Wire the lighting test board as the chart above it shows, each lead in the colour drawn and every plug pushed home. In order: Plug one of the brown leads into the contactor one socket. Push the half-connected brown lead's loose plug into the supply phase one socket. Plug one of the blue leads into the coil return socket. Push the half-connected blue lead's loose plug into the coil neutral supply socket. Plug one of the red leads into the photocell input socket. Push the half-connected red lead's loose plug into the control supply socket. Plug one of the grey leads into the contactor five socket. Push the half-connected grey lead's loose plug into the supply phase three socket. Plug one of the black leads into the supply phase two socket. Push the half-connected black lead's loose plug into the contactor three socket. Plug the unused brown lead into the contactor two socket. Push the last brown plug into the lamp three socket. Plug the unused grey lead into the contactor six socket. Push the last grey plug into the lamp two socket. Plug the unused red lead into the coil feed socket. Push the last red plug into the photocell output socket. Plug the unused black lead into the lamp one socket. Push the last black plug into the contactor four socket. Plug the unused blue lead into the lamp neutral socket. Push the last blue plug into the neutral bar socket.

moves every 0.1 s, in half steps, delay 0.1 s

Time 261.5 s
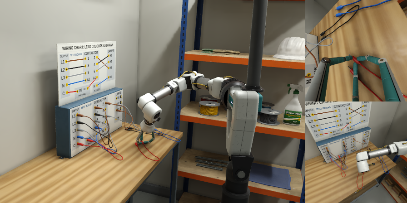C514 R492667667483582554525557422014t500479700i510501696m490501695e560573689

Ri484500495m515499495
Rm515500495
hold
hold
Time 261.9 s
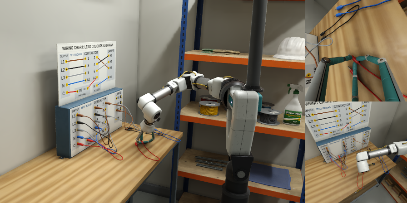C514 R492667667483582554525557422014t500479700i510502696m490501696e560573689

hold
hold
R502476494500492500500
R502456490499480502500
R500448483499468502500
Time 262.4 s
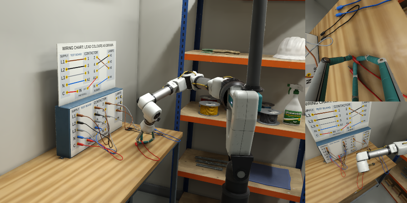C514 R492666667482582554526557422014t500480699i510502696m490502696e560573689

R496452475500458500500e546480519
R489460472502452501500e543482516
R482466472502450501500e542486513
R478470473500450500500e546492515
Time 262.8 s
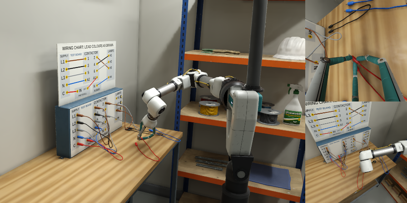C514 R490659664471582549541557429014t500480699i510502696m490502696e566570692

R475470476500450500500e548492515
R471468481500450500500
R469468486500450500500
R465470491499450502500
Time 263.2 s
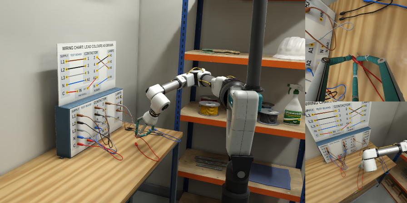C514 R484653659457582538561557445014t500480699i510502696m490502696e574568694

R463472495499450502500
R461472501499448502500
R460474505500448500500
R457472512500450500500
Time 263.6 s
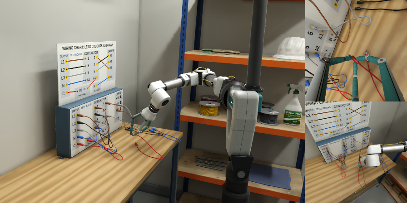C514 R479650658449582526573557462014t500480699i510502696m490502696e580568695

R452470514502454501500
R444466514511470498500
R438464507525486496500e436480487
R437468498537498492500e396468475
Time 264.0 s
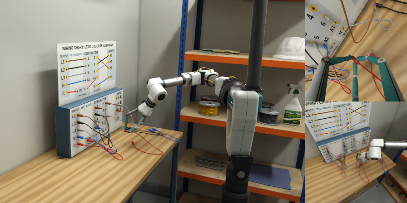C514 R471646660445582514580557482014t500480699i510502696m490502696e584568696

R442472496544506491500
R449478500548508490500
R455484507548508490500
R457492514549508488500
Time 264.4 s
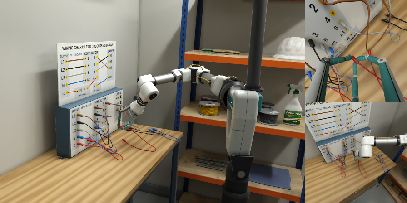C514 R461641661449580531583555494014t500480699i510502696m490502696e566563691

R459498519549510488500
R461504524549510488500
R466508528549510488500
R471512532548508486500
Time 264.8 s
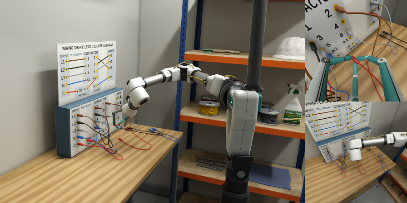C514 R454641667457570557587549505014t500480699i510502696m490502696e545560680

R476514536548508486500e422508439
R480516537549508484500e425508438
R484516539548508486500
R487516542543508486500
